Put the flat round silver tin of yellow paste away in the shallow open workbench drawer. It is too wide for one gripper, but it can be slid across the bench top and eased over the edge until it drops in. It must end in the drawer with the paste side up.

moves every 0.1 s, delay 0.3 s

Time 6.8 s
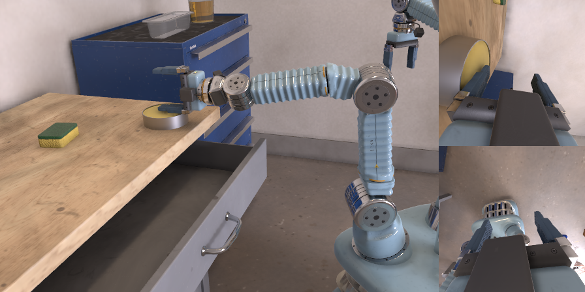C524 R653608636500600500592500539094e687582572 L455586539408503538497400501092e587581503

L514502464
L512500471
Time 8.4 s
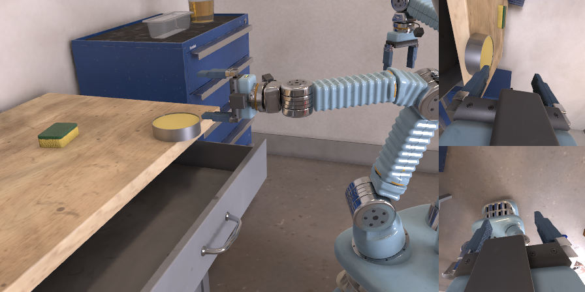C524 R653608636500600500592500539094e687583572 L485582510407504538497400501094e618585498

hold
L500499499
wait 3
L500514500499500498500
L500528501498500495500
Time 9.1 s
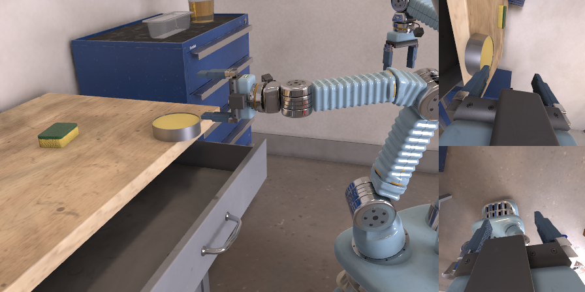C524 R653608636500600500592500539094e687583572 L485582510407504538497400501094e618585498

L499537502498500494500
L498536503498500494495e496499499
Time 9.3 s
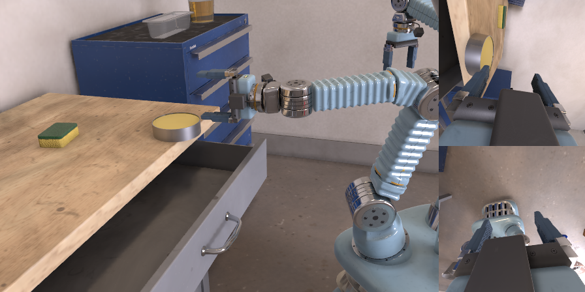C524 R653608636500600500592500539094e687583572 L485582510407504538496400501094e618585498

L491528505498500495500
L485517507498500496494
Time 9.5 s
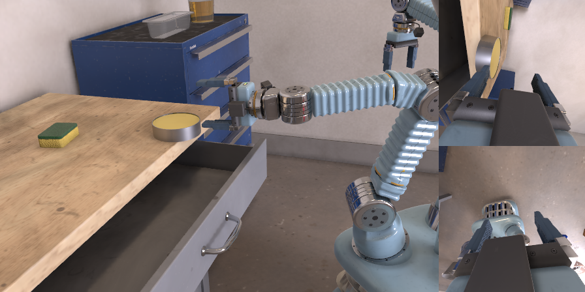C524 R653608636500600500592500539094e687583572 L484590510408508537492400503094e618585497

L481507508
L482503507
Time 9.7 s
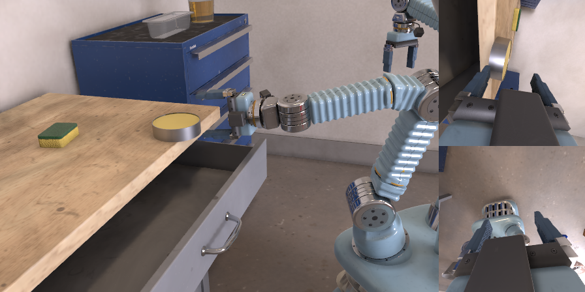C524 R653608636500600500592500539094e687583572 L484595511408511537490401504089e618585496

L488500504500500499500
hold
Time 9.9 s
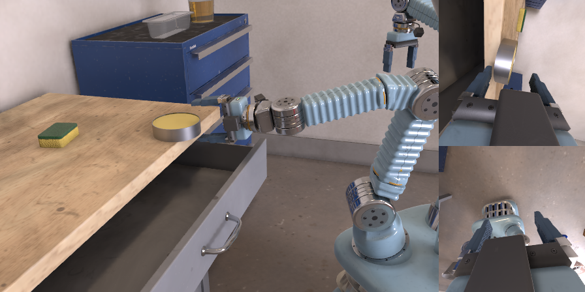C524 R653608636500600500592500539094e687583572 L480600513408515537486401506083e614584496

L500498500
L501498500500500500460
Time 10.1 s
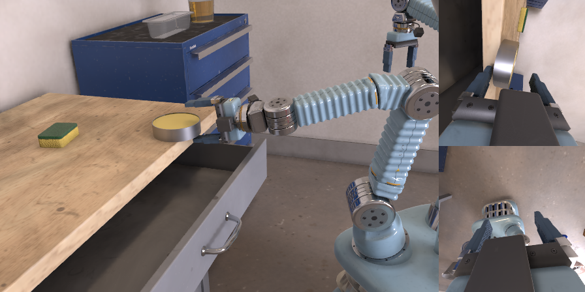C524 R653608636500600500592500539094e687583572 L476601514408515537486401506083e610583496

L501499500500500500460
L501498499500500500460
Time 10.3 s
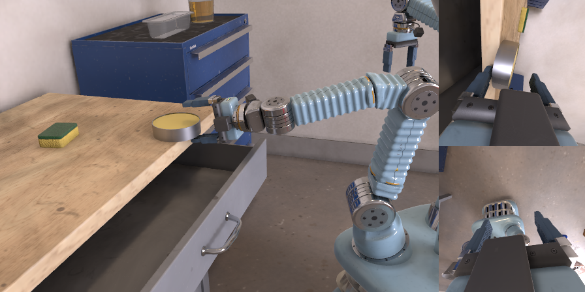C524 R653608636500600500592500539094e687583572 L476601515409516537485401506083e609583496

L501498499500500501460
L501497499500500501460
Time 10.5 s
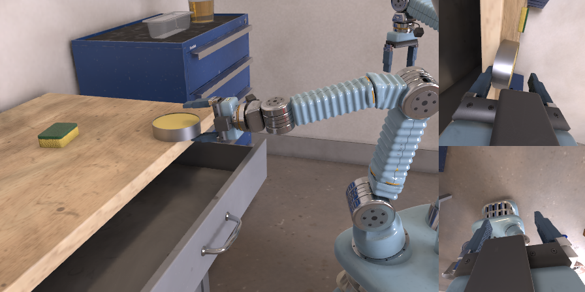C524 R653608636500600500592500539094e687583572 L476601515409516537485401506070e609583496

L501498499500500500466
hold
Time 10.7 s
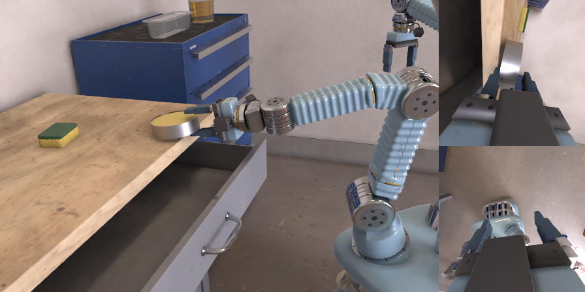C524 R653608636500600500592500539094e687583572 L476601515409516537485401506048e609583496

hold
hold
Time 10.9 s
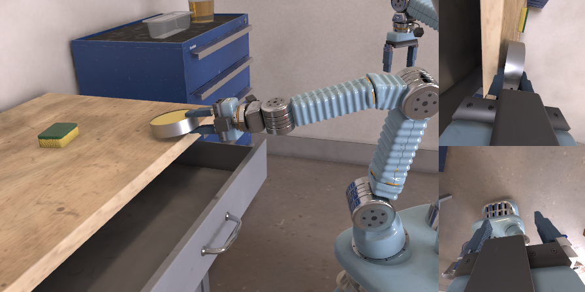C524 R653608636500600500592500539094e687583572 L476601515408516537486401506033e609583496

hold
hold
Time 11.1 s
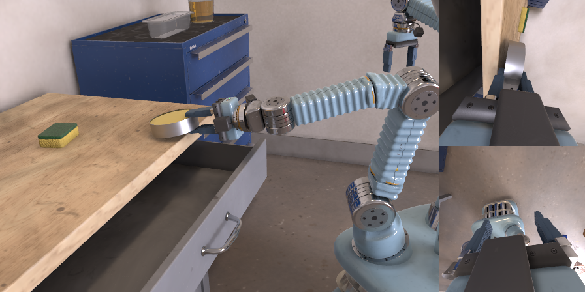C524 R653608636500600500592500539094e687583572 L476601515409516537485401506033e609583496

L501497500
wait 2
L502497499
hold
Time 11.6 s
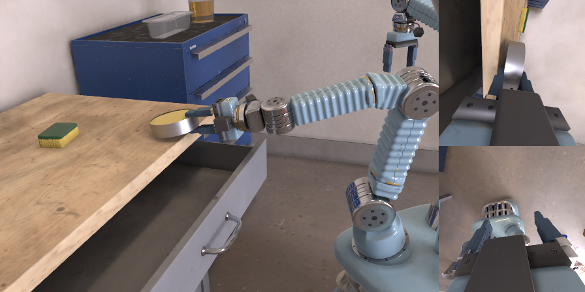C524 R653608636500600500592500539094e687583572 L476601515409516537485401506033e609583496

hold
L512495495500500499500
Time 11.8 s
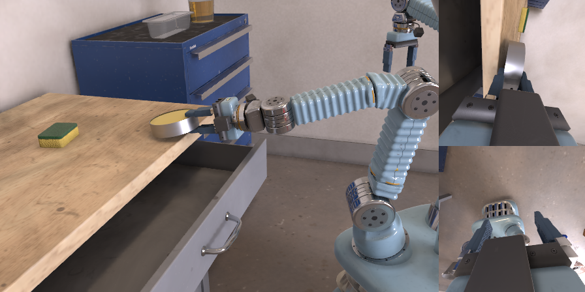C524 R653608636500600500592500539094e687583572 L476601515409516537485401506033e609583496

L525492490499500497500
L535489486498500495500
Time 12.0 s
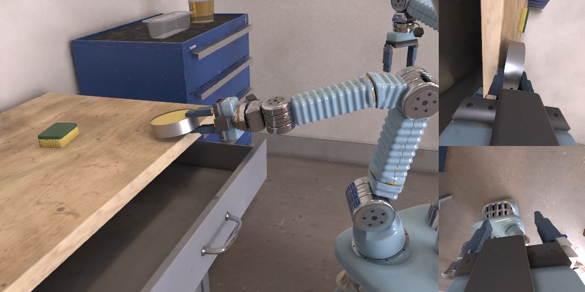C524 R653608636500600500592500539094e687583572 L476601515409517537485401506033e609583496

L537489485498500494500
L539489484498499493500e525505530
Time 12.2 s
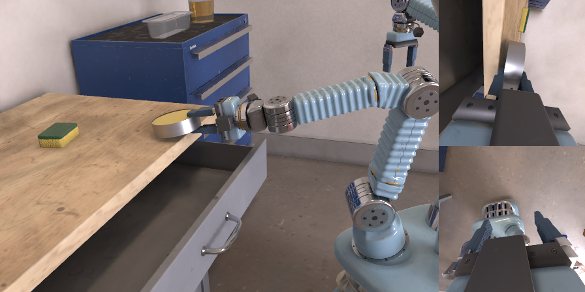C524 R653608636500600500592500539094e687583572 L479600514409518537483402507033e610583497

L538490484497499493500e521505528
L533493486496500491500e511503526
